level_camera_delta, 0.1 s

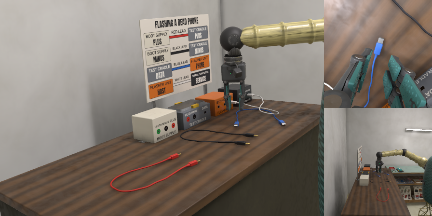R 238 323 1300, 1 100 1, -96 0 29, 32. Base. Camera 400, -2 24 97, 100 8 0

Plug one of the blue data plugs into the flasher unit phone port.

R500507501500500500497 B500500500
